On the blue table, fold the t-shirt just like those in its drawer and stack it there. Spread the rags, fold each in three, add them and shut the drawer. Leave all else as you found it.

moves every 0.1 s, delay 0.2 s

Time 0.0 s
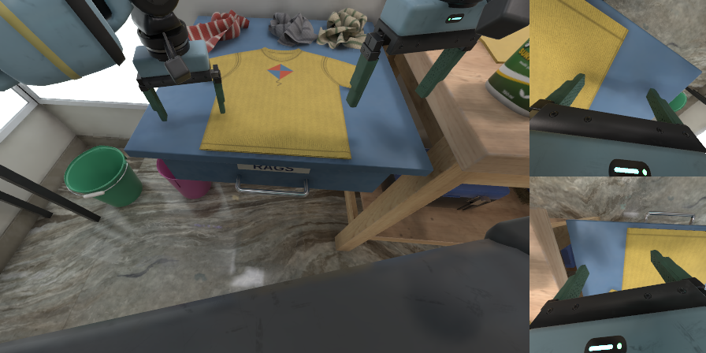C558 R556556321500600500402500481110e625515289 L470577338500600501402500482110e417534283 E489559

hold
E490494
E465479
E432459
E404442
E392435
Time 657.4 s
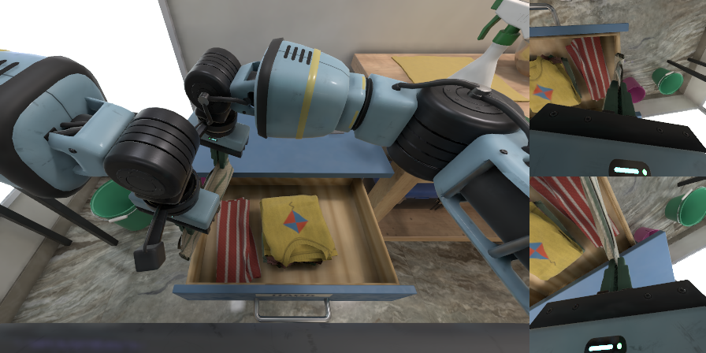C551 R480594333485598512404483524003e561542302 L472593293484598508405483525003e405521290 E500552

R491511497504488498500 L504511494500488499500
R493513498503490499500 L502513496501490499500
R496518500502494500500 L500519497500495500500
R497525501502498501500 L499525498500499501500
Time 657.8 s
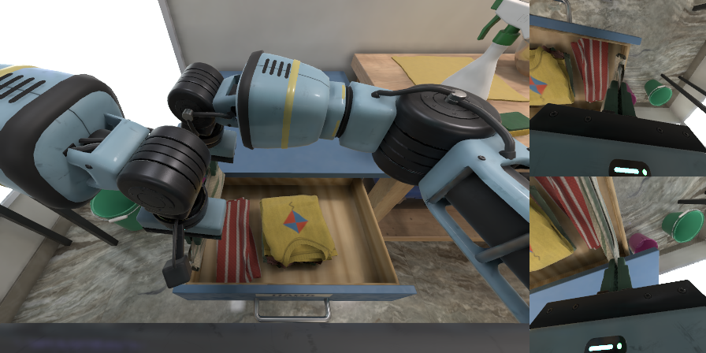C551 R475598330486598514401485503003e556544301 L474597289485599505401485504003e408523292 E500552

R498532501501500502500 L498531498500500502500e506516507
R498534501e501512498 L497534498e507517506
R499529501e500514498 L498529498
R500521502501501501500e500512499 L498521498499500501500
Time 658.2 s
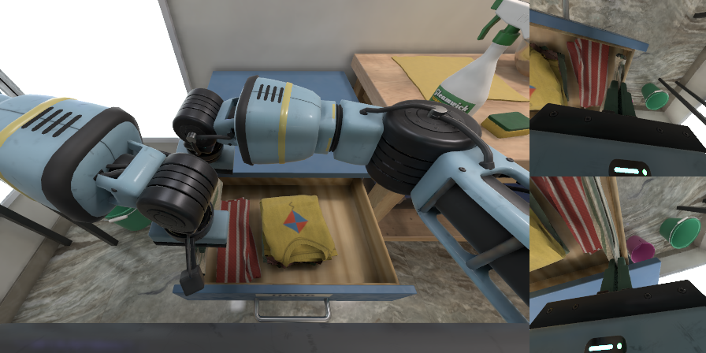C551 R473610329484598514401484497003e555550300 L473609288483598505401483499003e411531295 E500552

R500512502e502508499 L499512499
L500504500500501500500
hold
hold
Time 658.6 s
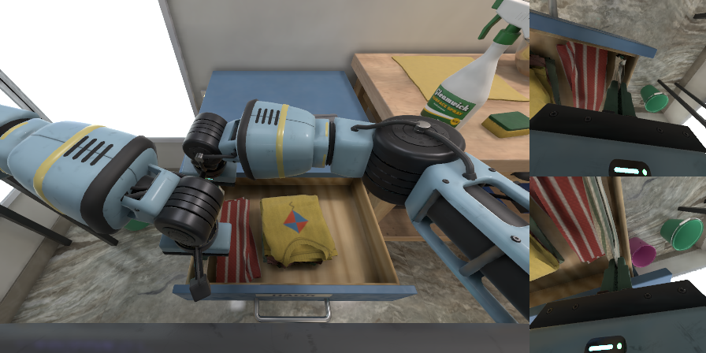C551 R473617329483597514401483497003e555554300 L473616288482598505402482498003e412534295 E500552

hold
R501500502
hold
R501502502501500501500 L500502499
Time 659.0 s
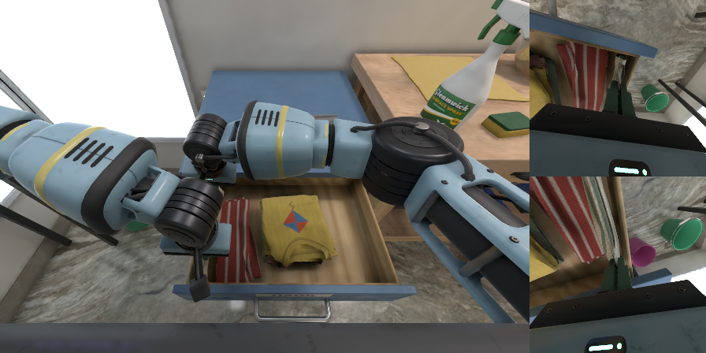C551 R473618329483597514401483497003e555554300 L473617288482598505402482499003e412534295 E500552

R502505501 L501505499
R504509500501500501500 L503509500500500502500
R506511500501500502500 L505512500
R507512500500500503500 L507513500500501502500
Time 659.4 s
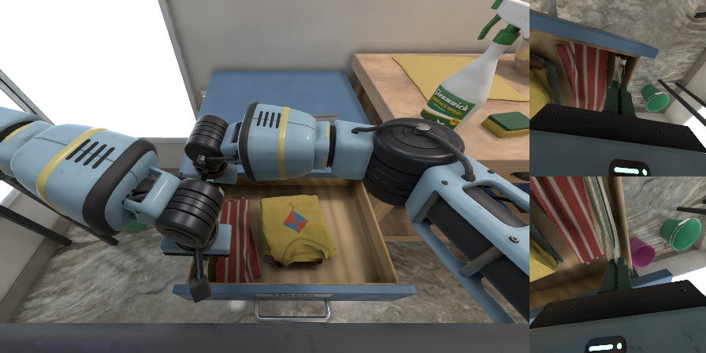C551 R473619329482597514402482497003e556555300 L473617288482598505402482499003e412535296 E500552

R508512500500500503500 L508511501500501503500
R509510500500500503500 L509510501500500504500
R511509500500500504500 L511509500500500504500
R512509500500500504500 L512509500500500503500
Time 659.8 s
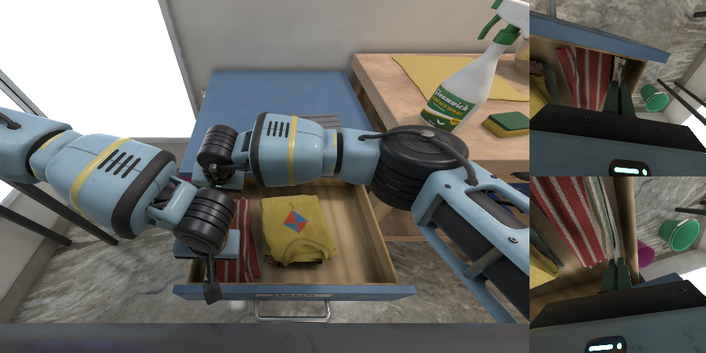C551 R476624329478596515402478496003e562558300 L476623288478597505402478499003e420539299 E500552

R512509500500500503500 L512509500500500503500
R512508500500499503500 L512508500500500503500
R512509500500499503500 L512508500500500503500
R512509500500500503500 L512508500500500503500
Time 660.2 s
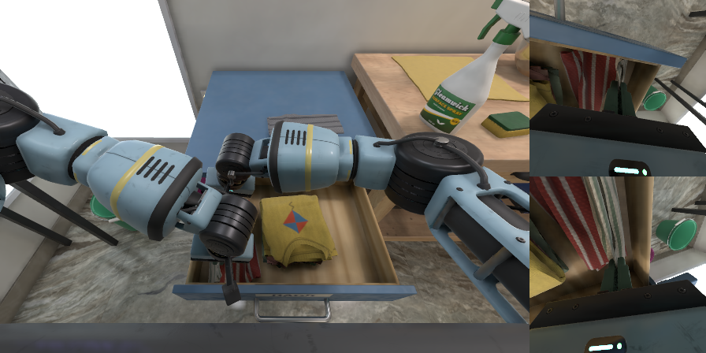C551 R481628329473595515404473496003e569561300 L481627288473596505404473498003e429543301 E500552

R511508500500500503500 L512509500500500503500e522506502
R512508501500499503500 L511509500500500503500e520505502
R512509500500499503500 L511509500500500502500e518506501
R511509500 L510507499500500502500
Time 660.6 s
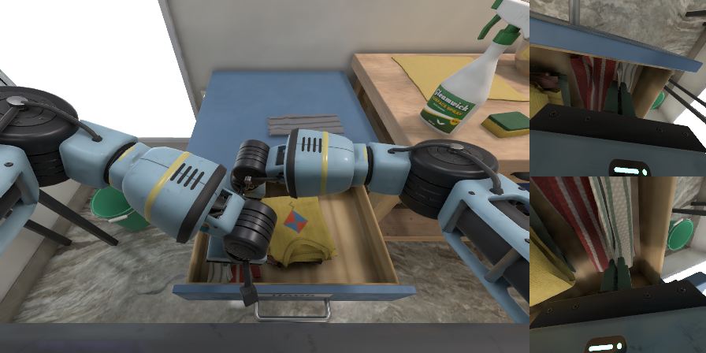C551 R485631329469594514405470496003e574563299 L486630288469595505405469498003e435545302 E500552

R508505501501500501500 L508505500
R504504500500500501500 L505504499500500501500
hold
hold
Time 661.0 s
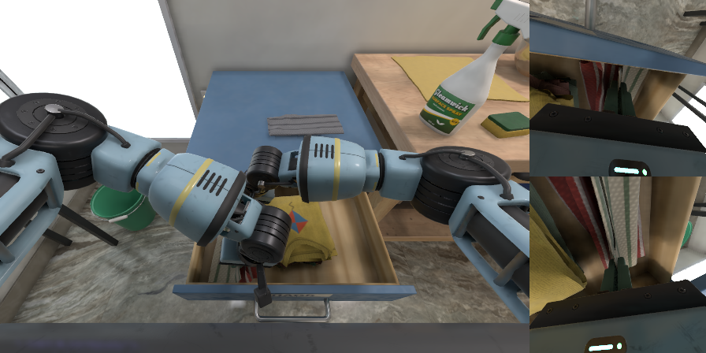C551 R490635329466593515406467495003e580566298 L490634288466594505406466498003e442548302 E500552

hold
R501501500500500500504 L501501500500500500504
R502501500500500500507 L502501500500500500507
R503502500 L503502500
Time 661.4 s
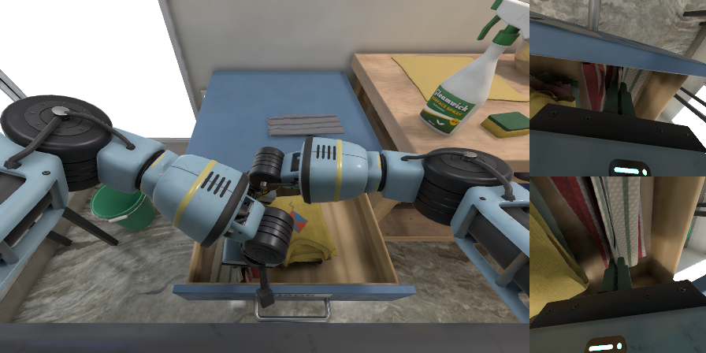C551 R490635329466593514406466495003e580566298 L490634288465594505406465498003e443548302 E500552

R503502500500500500506 L503502500500500500506
R503502500 L504502500
R504501500500500500506 L504501501500500500506
R504500500 L504500500
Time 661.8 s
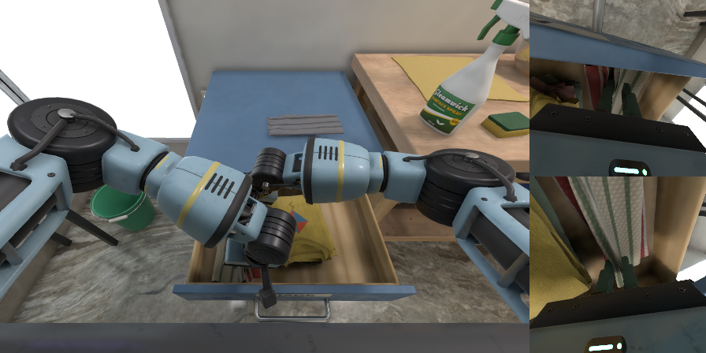C551 R492636329466593514406466495016e581566298 L492635288465594505406465498016e444549302 E500552

R504500500 L504499500
R505497500 L505497500
R505494500 L505494500
R504490500 L505490500500500499500
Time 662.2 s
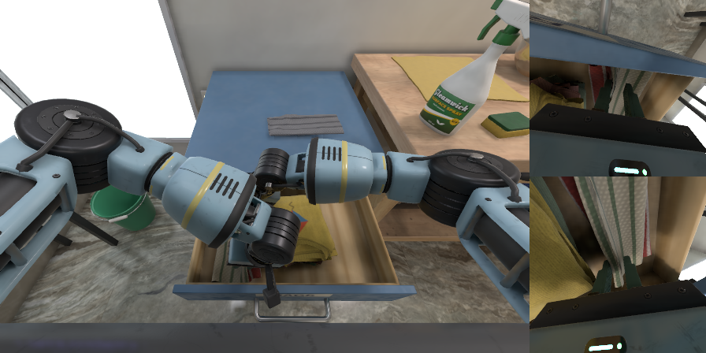C551 R493636329466593514406466495022e583566297 L493635288465594505406465498022e445549302 E500552

R504487499500500499503 L504487500500500499503
R505484499500500498500 L504484500500500498500
R504481499500500497503 L504481499500500497503
R503478499500501495500 L503478499500500495500
